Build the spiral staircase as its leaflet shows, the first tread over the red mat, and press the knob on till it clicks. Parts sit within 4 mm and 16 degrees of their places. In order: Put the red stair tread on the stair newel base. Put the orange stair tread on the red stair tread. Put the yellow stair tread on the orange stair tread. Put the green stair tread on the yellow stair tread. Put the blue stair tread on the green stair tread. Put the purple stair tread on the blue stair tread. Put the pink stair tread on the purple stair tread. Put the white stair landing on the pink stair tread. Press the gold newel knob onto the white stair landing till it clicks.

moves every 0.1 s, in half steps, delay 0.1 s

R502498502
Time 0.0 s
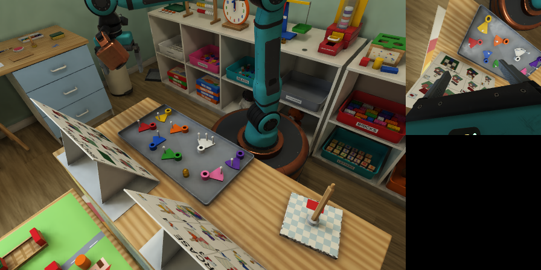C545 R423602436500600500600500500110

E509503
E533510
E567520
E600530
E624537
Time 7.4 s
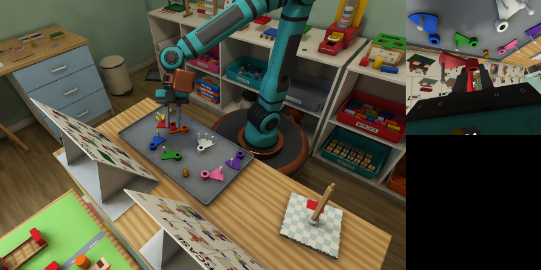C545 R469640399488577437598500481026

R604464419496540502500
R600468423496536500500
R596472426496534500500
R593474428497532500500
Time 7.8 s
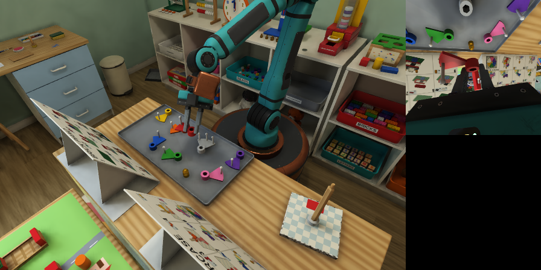C545 R483635388476577441593501463026

R592476429497532500500
R591476428497532500500
R590476430497532500500
R591476430499532501500
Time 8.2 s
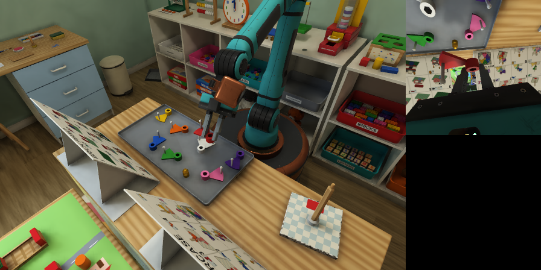C545 R498632376465576446584500446026

R591476431500534500500
R594476429498536499500
R595474428498540499500
R600472424498544499500
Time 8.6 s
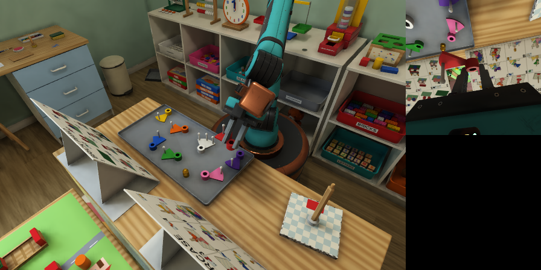C545 R513628365455577454571501430026

R606470420497548501500
R611466417497552501500
R614464418500554500500
R615464416500556500500
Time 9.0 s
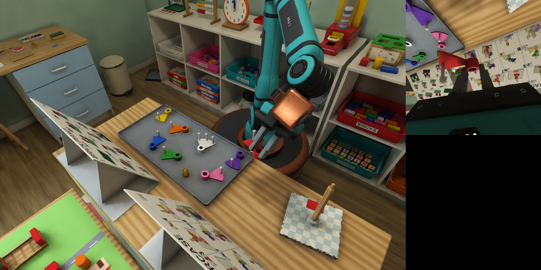C545 R533623349442576471545500411026

R616466418500558500500
R615468418500556500500
R612472420500554500500
R601478427500546500500
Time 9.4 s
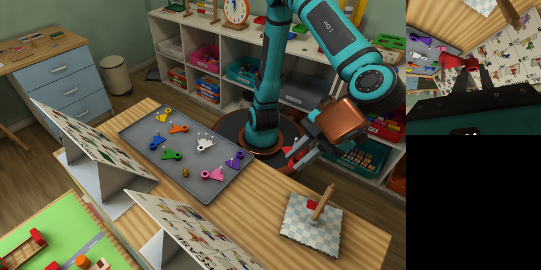C545 R552617335436576489516499401026

R588486436502536500500
R567492453502524500500
R549496467
R527498482500506498500
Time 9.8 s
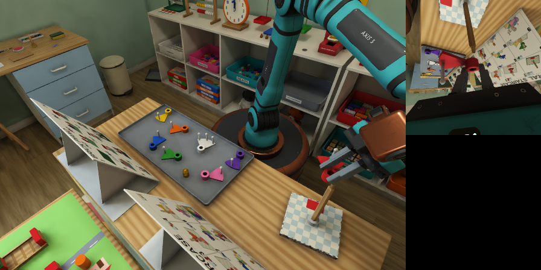C545 R563616328435576499503500400026

hold
hold
hold
hold
hold
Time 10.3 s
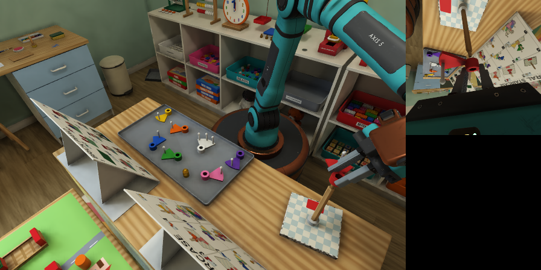C545 R565616327435576499502500400026

R498498500
R496498501
hold
hold
R499498502
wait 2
R499508504
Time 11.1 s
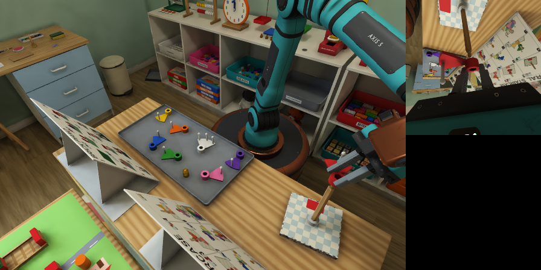C545 R564617326435576499502500400026

R500520506
R500530506
R499534504
R499534502
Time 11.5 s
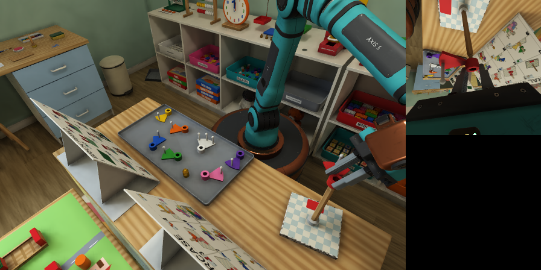C545 R564622327435576499502500400026

R499538502
R499552502
R499572502
R499590502
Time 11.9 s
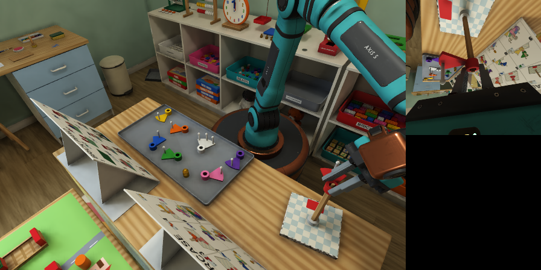C545 R564629327435576499502500400026

R499602502
R499606502
R499606502
R499602502
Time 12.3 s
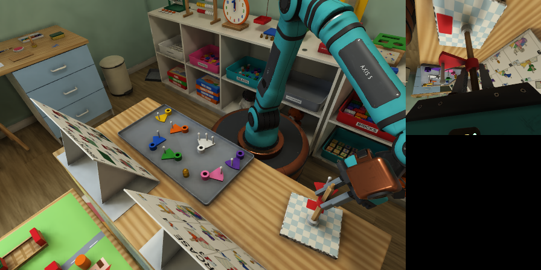C545 R564646327435576499502500400026

R499596502
R499578502
R499558502
R499532502
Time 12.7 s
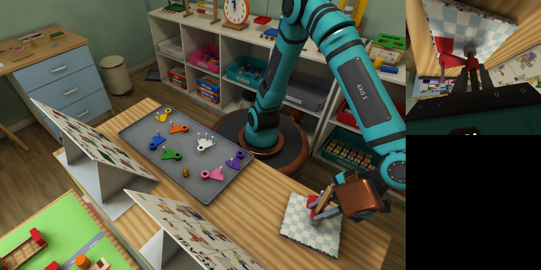C545 R564661327435576499502500400026

hold
hold
hold
R498498500500500500520
hold
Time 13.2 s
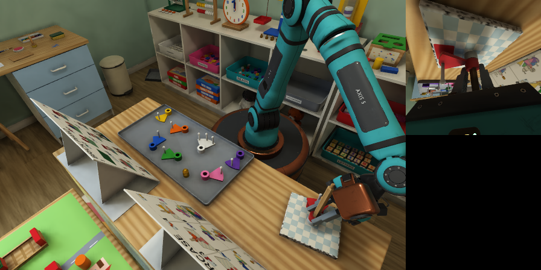C545 R564663327435576499502500400026

hold
hold
R503494503
R518472508500496500500
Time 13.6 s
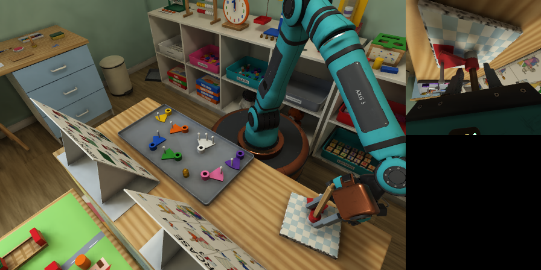C545 R564663327435576499502500400046

R536444514500490500500
R549410531500474500500
R547390553500458500500
R527388578500444498500
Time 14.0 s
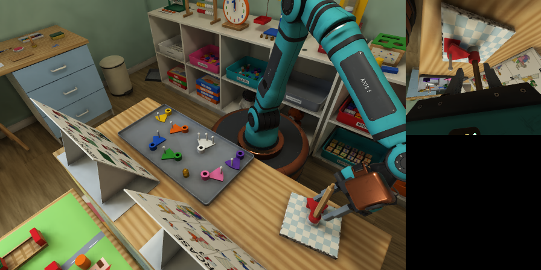C545 R571651331436576491514500401046

R502398595500436498500
R467422610500436498500
R438444617500438498500
R414470623500446498500
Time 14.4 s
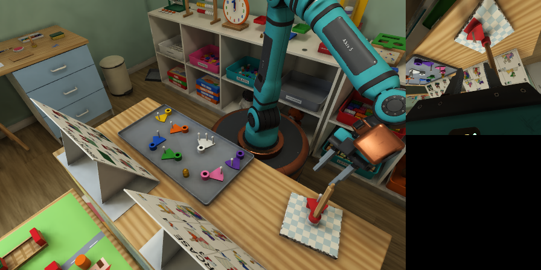C545 R568637347443577470548500412046

R400488622500452500500
R388504620500460500500
R382512615500464500500
R386518608500470500500
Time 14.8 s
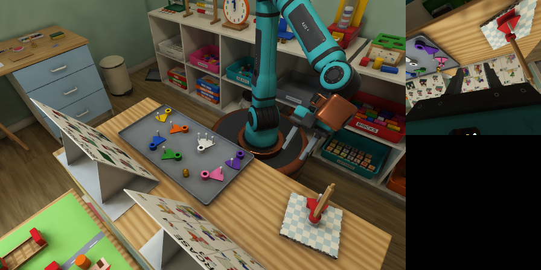C545 R548637369454577455570500429046

R392520599500472500500
R399520589500476500500
R408520581500480500500
R413518576500482500500
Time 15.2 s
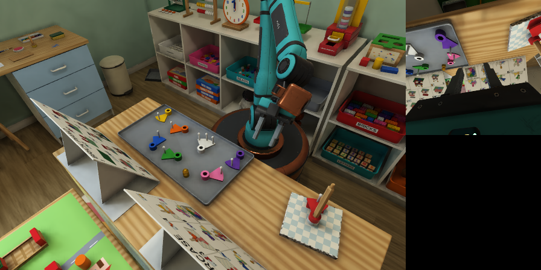C545 R533640382461577450579500438046

R417518571500482500500
R421518565499484502500
R423518561499484502500
R427518558500484500500
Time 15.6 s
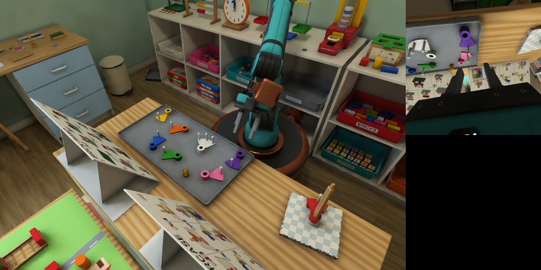C545 R519644394467577445585500448046

R427518558501484501500
R428518556501482501500
R429518556501482501500
R430518557500482500500
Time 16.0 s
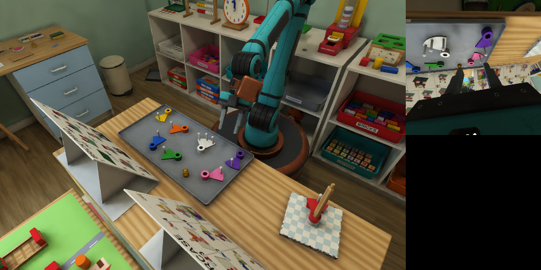C545 R509647403472577443590500456046

R428518558500480500500
R429518559501478502500
R429518558503478500500
R428518560503476500500
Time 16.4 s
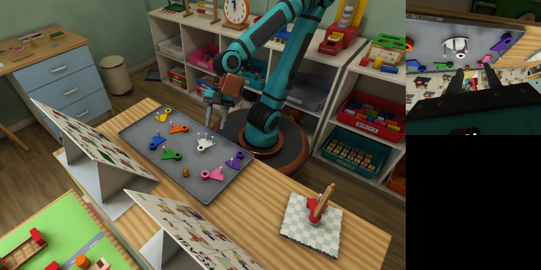C545 R497650412479577440594500467046

R425518564502472499500
R424518566502468499500
R419518571502462499500
R413518580502454499500
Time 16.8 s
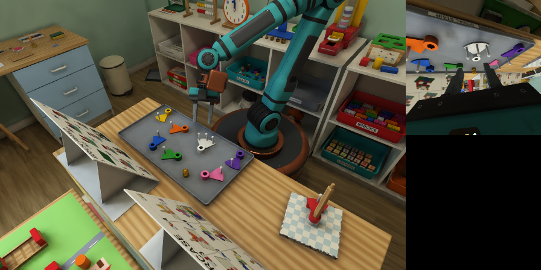C545 R485653423489577437599500484046

R411520583502448499500
R417520579502446499500
R433520567502450499500
R453520545502460500500
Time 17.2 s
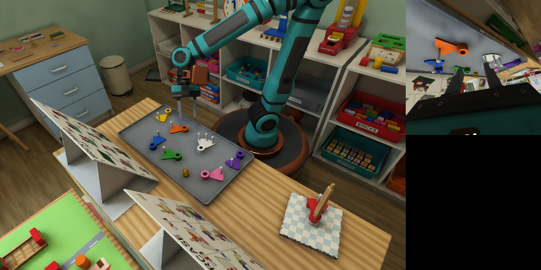C545 R471656435507577437599501513046

R471518525502472498500
hold
R496504504
R502500504502498500500
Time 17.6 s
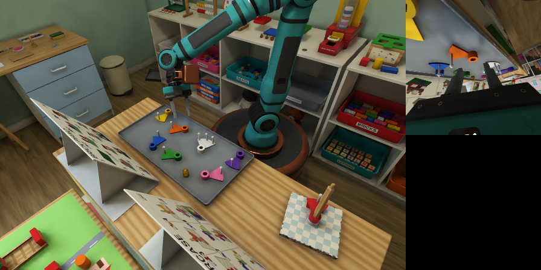C545 R467658438516577438597500525046

hold
hold
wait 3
R504498500
hold
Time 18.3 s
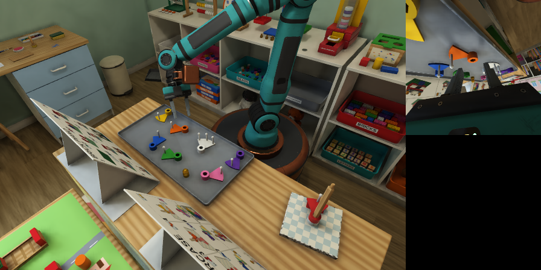C545 R468659439515578439597500525046

hold
hold
R504514492
R506528480
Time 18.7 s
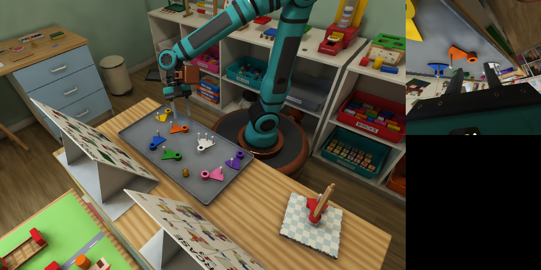C545 R468659438515578439597500525046

R507542470
R509544466
R509540468
R509534472
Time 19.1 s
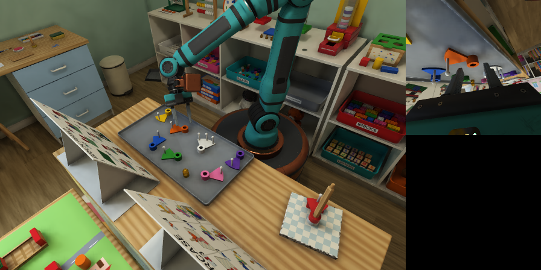C545 R469667432516578439597500525046

R506520482
hold
hold
hold
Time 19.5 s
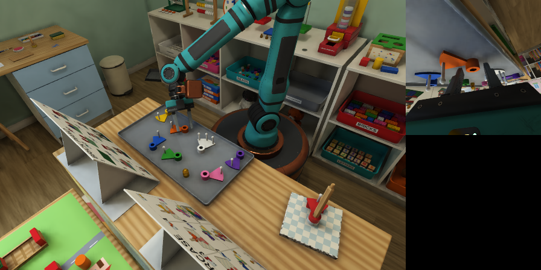C545 R470669430515578439597500525046

R502498502500500500460
R502498502500500500460
R502498502500500500460
R502498502500500500474
hold
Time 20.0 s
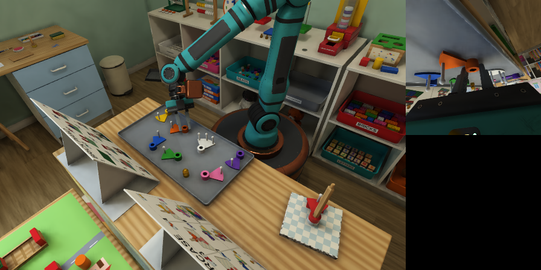C545 R470669430516578439597500525026

hold
R510470492
R522444478500504500500
R545422449500508502500
R568416422498514502500
R586422401498518500500
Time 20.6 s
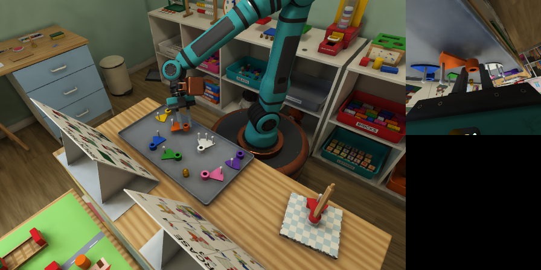C545 R474661425514578439598500522026

R597430392498520500500
R600440390498522500500
R600444393496522500500
R597448398496522501500
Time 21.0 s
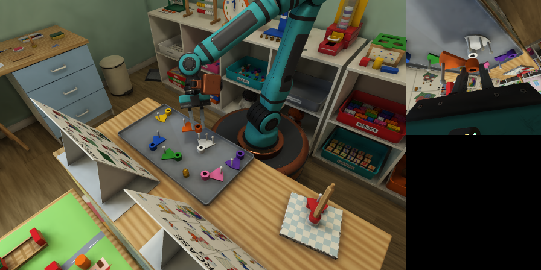C545 R491649405505579439600500509026

R595450402496522499500
R591452405496522499500
R590452410496522499500
R588452411496522499500
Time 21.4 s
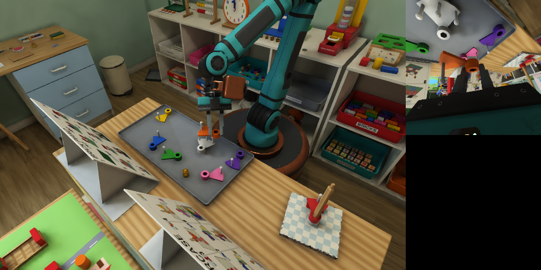C545 R506642389497578438600500496026

R589452413498522501500
R589452412497522499500
R588452410497522499500
R590452407497522499500
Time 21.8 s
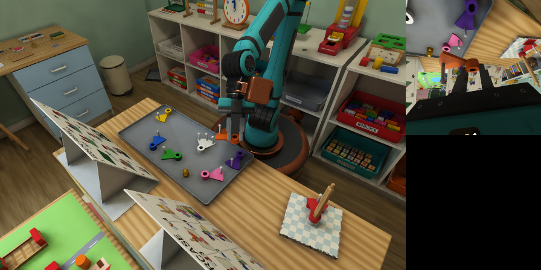C545 R519635377490578439599501484026

R593450403497522499500
R600448398497522499500
R604446392497524499500
R606446386497524499500
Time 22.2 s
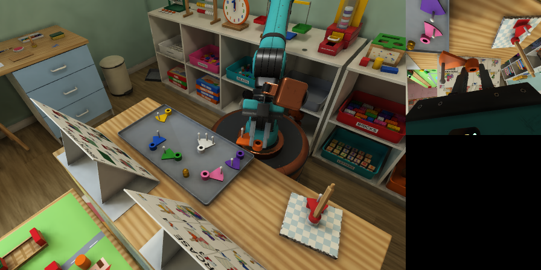C545 R536626359481578441595500470026

R608448383498522501500
R605454383498520501500
R602460386497518500500
R592470398499516498500
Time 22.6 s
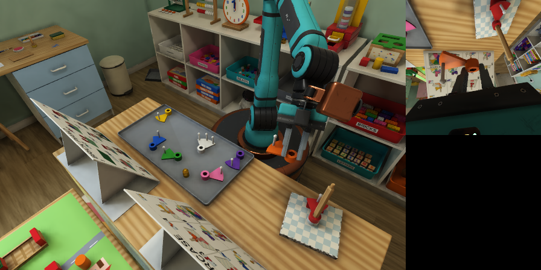C545 R551619342474578443591501459026

R579480413499512498500
R560490435
R543496455
R525498474
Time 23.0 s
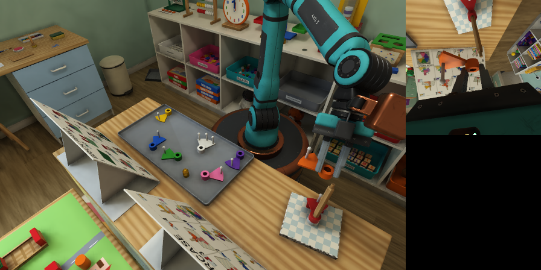C545 R564617327470578445588500453026

hold
hold
hold
hold
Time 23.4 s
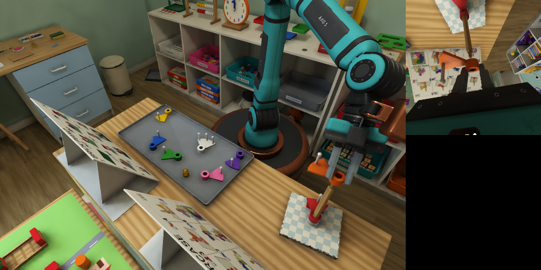C545 R566617325471578444588500453026

hold
hold
R497498503
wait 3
R500500503
R500510503
